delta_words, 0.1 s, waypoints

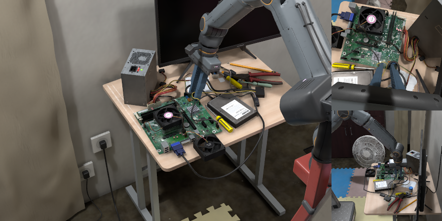R 56 1268 1506, -24 97 -11, -48 -2 88, 24. Camera 1312, -3 67 74, 100 4 0

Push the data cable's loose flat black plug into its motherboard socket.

R left 1 up 2 near 1 tipaway 0
